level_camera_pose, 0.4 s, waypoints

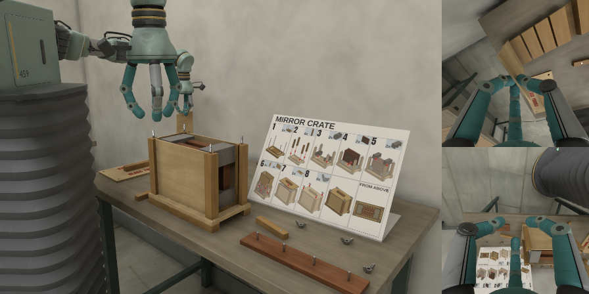R -125 101 635, 0 100 0, -31 0 95, 41, tips 0 -28 146, 25 14 146, -25 14 147. L -172 255 1558, -2 100 2, 78 3 -62, 1, tips 0 10 147, 6 -5 146, -6 -5 146. Base. Camera 1261, 0 26 97, 100 1 0
R469525409500600500469500595041t500500500i500500500m500500500 L457564640498600502578503438001t500500500i500500500m500500500 B500500500

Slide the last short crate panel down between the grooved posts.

L464537615498600502577503437000t500488494i489508492m511508493
